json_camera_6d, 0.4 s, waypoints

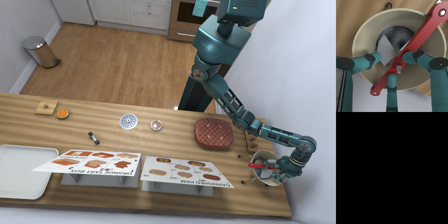R 570 312 818, -9 47 88, 4 -88 47, 45, tips 0 -31 153, 27 15 151, -27 16 152. Base. Camera 980, 11 -46 -88
{"arm": {"position": [0.570, 0.312, 0.818], "rotation": [-0.995, -0.081, -0.061, 0.043, -0.881, 0.471], "gripper": 0.045, "thumb": [0.000, -0.031, 0.153], "index": [0.027, 0.015, 0.151], "middle": [-0.027, 0.016, 0.152]}, "base": [0.000, 0.000, 0.000]}

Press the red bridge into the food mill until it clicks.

{"arm": {"position": [0.573, 0.298, 0.792], "rotation": [-0.998, -0.057, -0.017, 0.040, -0.852, 0.522], "gripper": 0.046, "thumb": [0.000, -0.031, 0.153], "index": [0.029, 0.016, 0.155], "middle": [-0.027, 0.016, 0.154]}, "base": [0.000, 0.000, 0.000]}
